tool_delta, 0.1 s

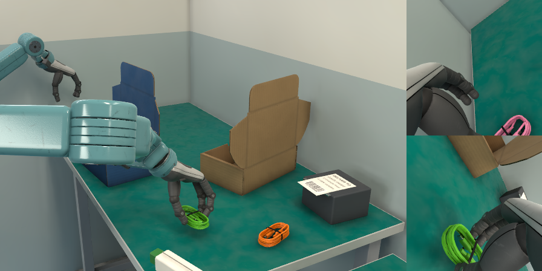R -21 530 910, 18 96 -23, 77 0 63, 35, tips 15 22 124, 21 71 125, 4 72 125. L -485 451 1606, 0 100 0, -65 0 -76, 62, tips 15 -8 124, 21 -85 125, 4 -85 125. Base. Camera 1374, 0 35 94, 100 0 0

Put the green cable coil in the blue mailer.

R502498450499500498485t501512498i499490498m500497499 L500500500500500500501t500501500i500499500m500500500 B500500500
